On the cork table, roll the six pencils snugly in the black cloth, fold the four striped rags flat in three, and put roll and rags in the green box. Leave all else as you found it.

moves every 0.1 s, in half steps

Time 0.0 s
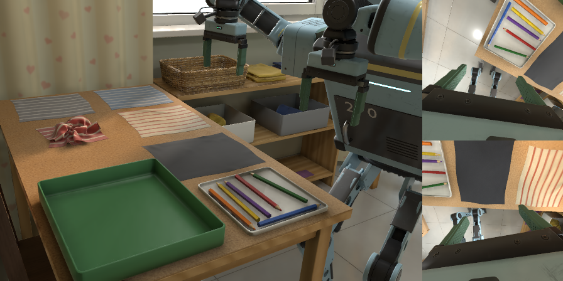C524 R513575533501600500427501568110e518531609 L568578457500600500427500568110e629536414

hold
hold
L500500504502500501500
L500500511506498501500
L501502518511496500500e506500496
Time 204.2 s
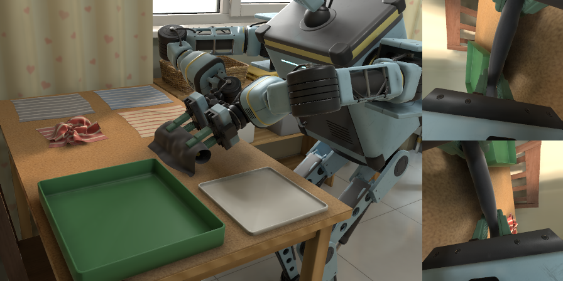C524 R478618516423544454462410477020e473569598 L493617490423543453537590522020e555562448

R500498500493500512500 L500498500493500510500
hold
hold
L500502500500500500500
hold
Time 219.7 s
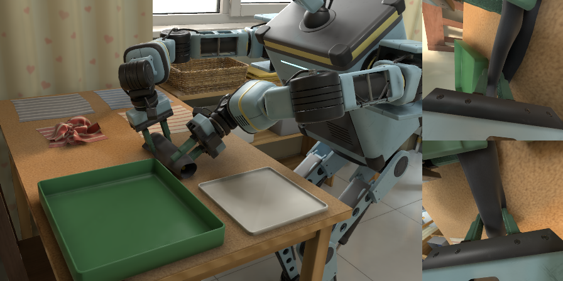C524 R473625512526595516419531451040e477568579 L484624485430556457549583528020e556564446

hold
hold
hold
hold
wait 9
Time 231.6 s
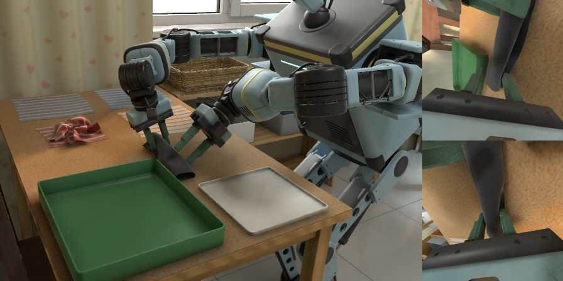C524 R473626512526595516419531451030e477568579 L488619488435564460555577533045e557560445

L510486507509500484505
L507486505511500481500
L505488504511500479505
R500500500499500502500 L502492501513500480500
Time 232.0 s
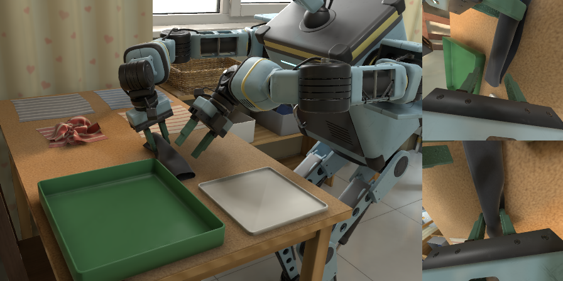C524 R473626512526595516419531451030e477568579 L490616489443574464563568537055e559558443

R500500500498500504500 L499496497513500480504
R498502499495500507500 L497498497515500476500
R498504499493500510500 L496498498516500474504
R500504500493500512500 L495498498516500474500e495494507
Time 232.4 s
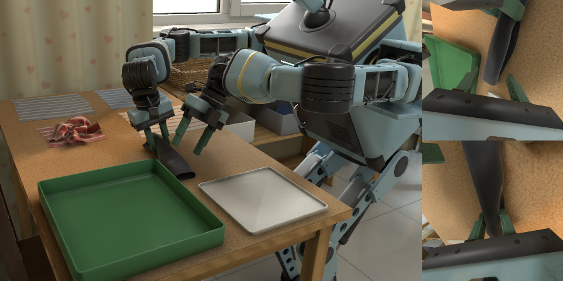C524 R473626512522597513417525450030e476568581 L490615488458587474575549545063e559558443

R500504500493500512500e495490517 L493498497516500474503
R498506499493500512500 L493498497516500474500
R499504497493500512500 L495500496515500476500
R500506500493500510500 L495502496514500478500
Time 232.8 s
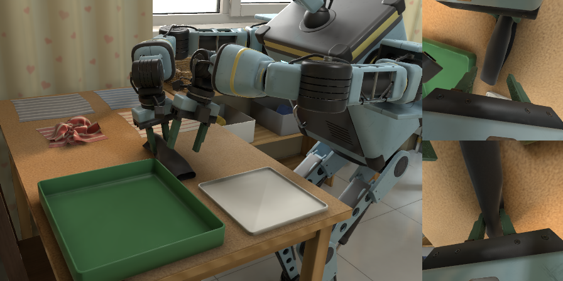C524 R472627512513599507416515448030e475566585 L488615488476596485582529549066e558558444

R500504500494500508500 L493502497511500479504
R498504499495500507500 L493506497511500479500
R498506499497500507500 L493510495511498479500
R498506499496500509500 L492512494512498481500
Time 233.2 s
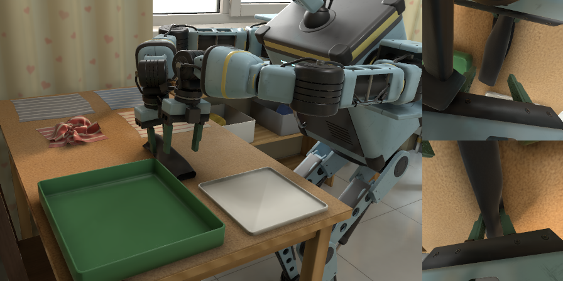C524 R472628512507600504415508448030e474566587 L487616487490599493585513551070e555560448

R498504499495500507500 L491510496512500483500
R500502500497500503500 L495508498
L498502499502500496500
hold
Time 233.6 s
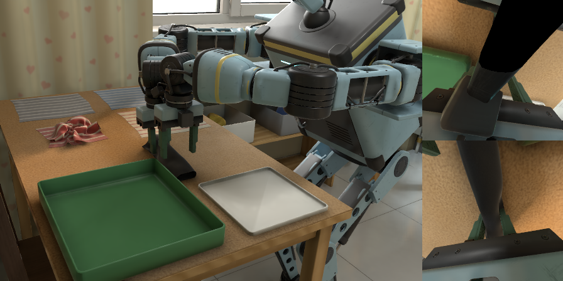C524 R472629512503600501415504448030e474566588 L485617486499600499586501552070e553562450

L500500500
hold
hold
R500500500500500500507
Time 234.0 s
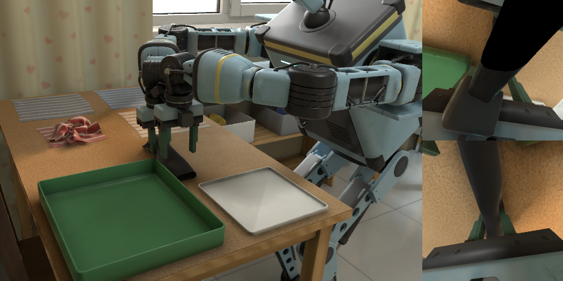C524 R472629512503600501415504448030e474566588 L486617486500600499586501552070e553562450

R500498500500500500510
R500494500
R500488500
R500476500499500502500 L504498502
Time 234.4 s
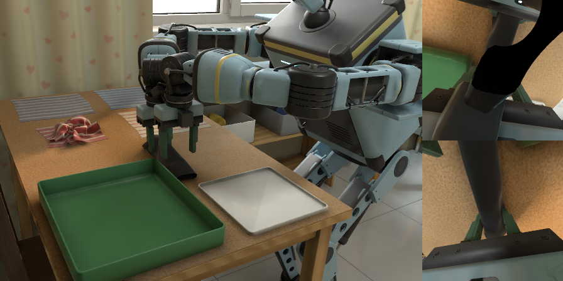C524 R472627512503600501415503448040e474566588 L486617486500600499586501552070e553562450

R500466500498500504500 L505496502
R500462500498500505500 L508494506
R500464500e500474504 L512492507
R504472502499500502500 L518494510
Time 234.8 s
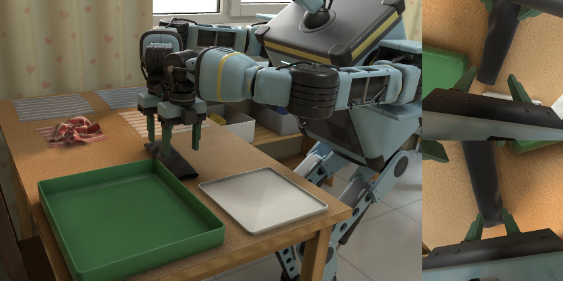C524 R472619512500600500415500448040e474561589 L488616487500600499586501552070e554562449

R507484505500498500500 L521496511500498500496
R512490507500494500500 L527496514500494500500e509488489
R517492512500492500497 L530496517500492500490e509488489
R524492515500490500500 L537496520500488500500
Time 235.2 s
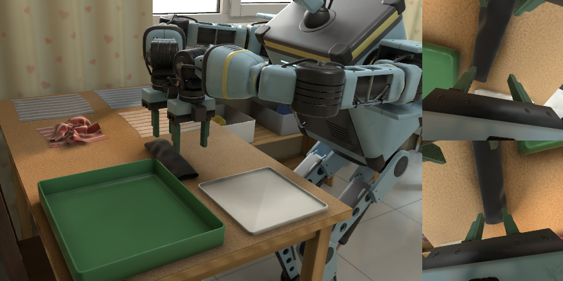C524 R475617514500600500417500444037e474559591 L494615491499600499583501556070e556560447

R531494520500488500500 L544496524500486500483
R536494522500484500500 L547494527500486500500
R539494526500482500500 L553496530500484500478
R544496528500480500500 L558498532500480500500
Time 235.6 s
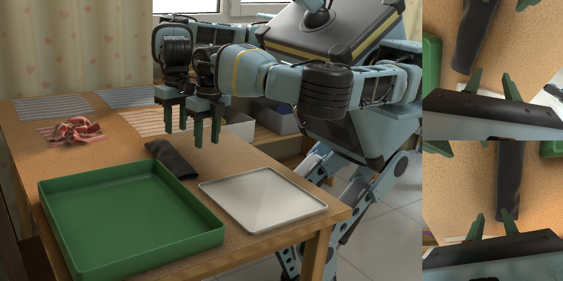C524 R483615519500600499425499434037e473559596 L505614497499600499576502565044e559560443

R548496530500480500497 L562498534500478500490e512488488
R551498533500478500500 L567498536500478500500
R551498533501478498500 L567498536500478500500
R532500521501486498500 L542498523501486498500
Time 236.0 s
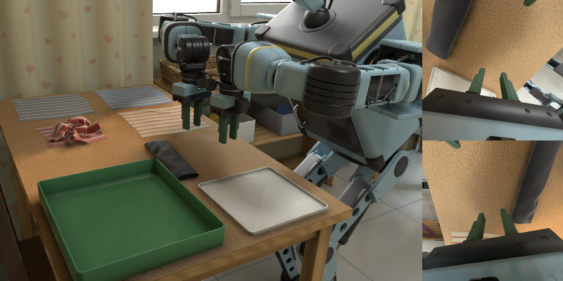C524 R493615525500600499435499424034e473559601 L517614504499600499565502576034e561558441

R512500507e501490503 L514498508
Re501494498
hold
L500500500
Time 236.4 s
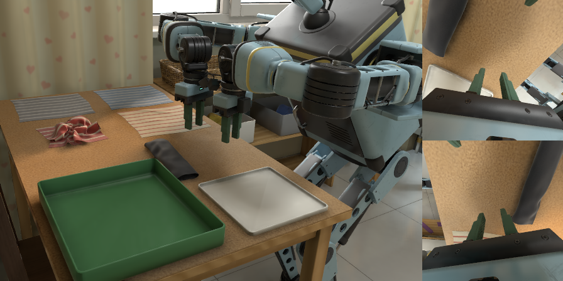C524 R494615526500600499436500423034e473558601 L519614505500600499564501577034e561558441

R497500497500500500513 L496500498500500500512
R481502488500508500500 L475502487500508500500
R464502478500518500520 L452502475500518500519
R457502473500522500500 L444502469500522500500
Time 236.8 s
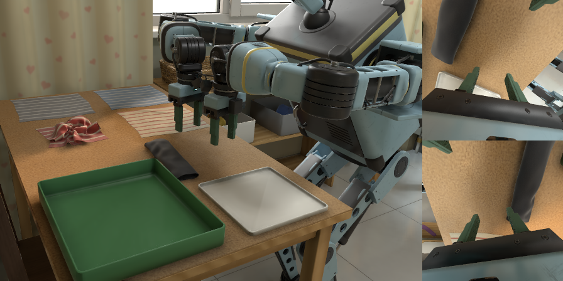C524 R489615523500600499430500429060e473559600 L512614501500600499570501571057e560559441

R459504473500522500509 L446504470500522500508
R463504475500520500500 L448504473500520500500e491500511
R467504477500516500507 L452504475500516500505e491500511
R469506480500514500500 L454506476500514500500e491504511
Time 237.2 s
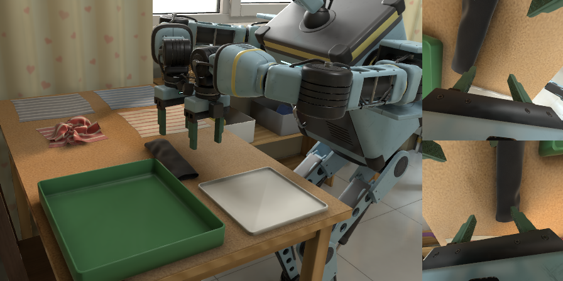C524 R482616518501600500422500438076e473559595 L503615496500600499579501562070e558560444

R472508484500514500500 L460508476500514500500e487504514
R474506484499512502500 L463506480499510502500
R478508486499508502500 L467508481499508502500
R481510488500506500500 L467512481500506500500
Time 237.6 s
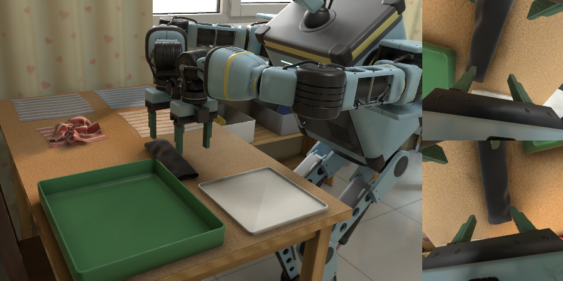C524 R476618514500600500416500445076e474560592 L494617491500600499584501554070e556561446

R481512489501504498503 L469514482501504498503
R482516490501504498500 L472516484501504498500
R486520492 L474518484500504500500
R490522493500502500500 L481520489500502500500
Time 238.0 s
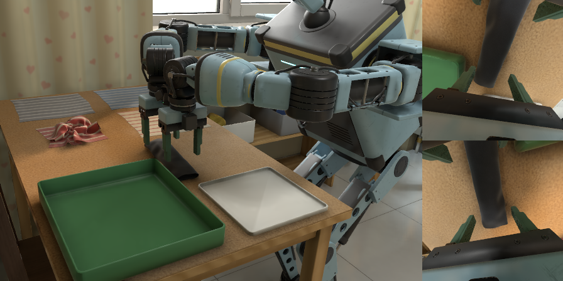C524 R473621512501600500415501447079e474562590 L488620487501600499585500552073e554564449

R493520495 L488522493
R496520498500502500500 L493522495
R500522500e500504496 L498520499
R500524500 L500520500500502500500
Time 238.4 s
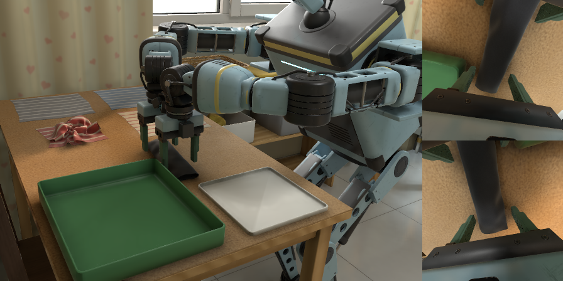C524 R472626512501600500414501448079e474564589 L486625486501600499585499552073e553566450

R500520500 L500522500
R500516500 L500518500
R500512500 L500512500
R500506500
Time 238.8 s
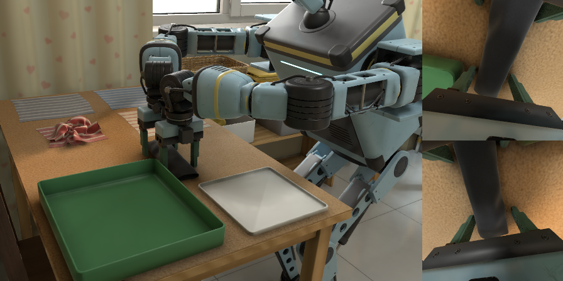C524 R472629512501600500414501448079e474566589 L486628486501600499586499551073e553569450

hold
hold
R500500500500500500497 L502500501500500500497
hold
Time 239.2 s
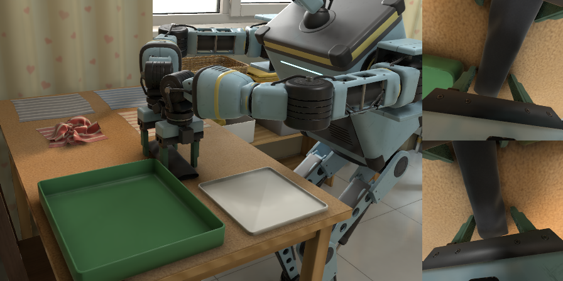C524 R472629512501600500414501448076e474566589 L487628486501600499586499551072e553569450

R500500500500500500497 L502500501500500500497
L502500501500500500497
R500500500500500500497
L502500501500500500497
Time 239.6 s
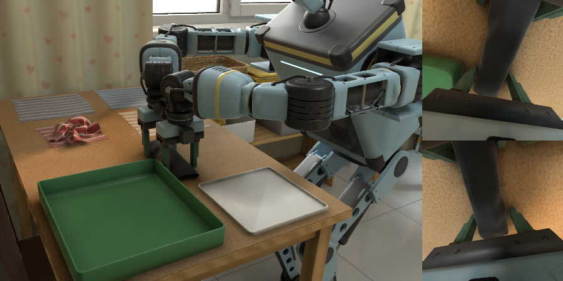C524 R472629512501600500414501448070e474566589 L487628486501600499586499551064e553569450

R500500500500500500497 Le500492500
L500500500500500500497
R500500500500500500497
hold
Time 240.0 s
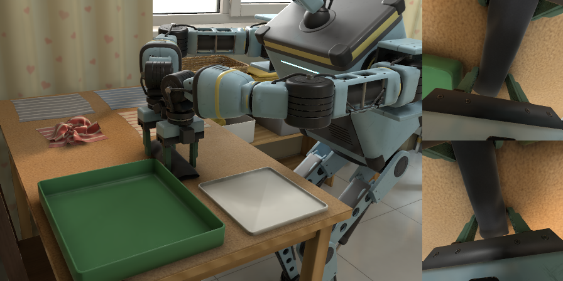C524 R472629512501600500414501448064e474566589 L487628486501600499586499551061e553568450

R500500500500500500497
hold
hold
R500500500500500500497 L500500500500500500497
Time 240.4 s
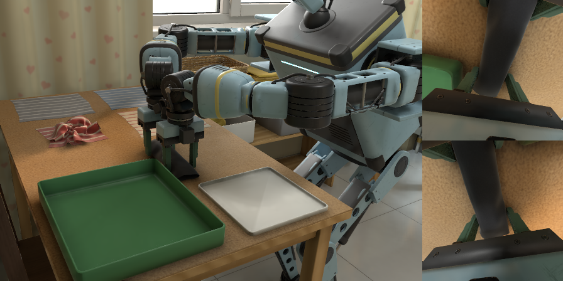C524 R472629512501600500414501448058e474566589 L487628486501600499586499551060e553568450

R498500499
R498500499500500500497 L498500499500500500497
hold
R500500500500500500497
